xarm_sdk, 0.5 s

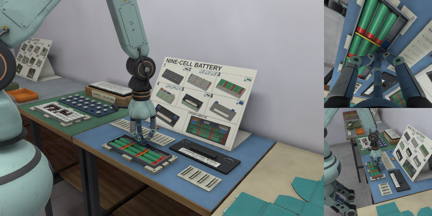R 367 -78 40, 2 1 -100, 100 5 2, 1, tips 0 -9 147, 7 4 147, -8 4 147. Base. Camera -168 -658 442, 69 63 -34, 68 -73 2
arm.set_servo_cartesian([367.0, -77.9, 40.1, 178.9, -0.4, 93.1])
arm.set_gripper_position(8)
arm.move_thumb(0.0, -8.9, 146.6)
arm.move_index(7.0, 4.2, 147.2)
arm.move_middle(-7.8, 4.2, 146.9)
base.move(0.0, 0.0, 0.0)

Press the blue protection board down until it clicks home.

arm.set_servo_cartesian([366.4, -77.3, 23.8, 178.9, -0.4, 93.1])
arm.set_gripper_position(3)
arm.move_thumb(0.0, -3.2, 144.3)
arm.move_index(-0.6, -0.5, 143.6)
arm.move_middle(-0.3, 0.3, 144.0)
